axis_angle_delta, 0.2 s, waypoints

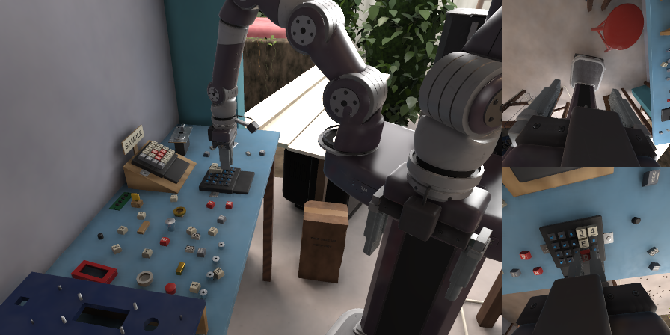R 110 -541 54, 0 1 -100, -84 -54 -1, 17. L 332 56 250, 0 0 -100, 0 -100 0, 94. Base. Camera 690 123 585, -61 -59 -53, -69 72 -1

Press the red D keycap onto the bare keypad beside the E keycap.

right position: 0.0 0.0 -0.2; gripper: 1.2
left position: 0.0 0.0 0.0
base: 0.0 0.0 0.0
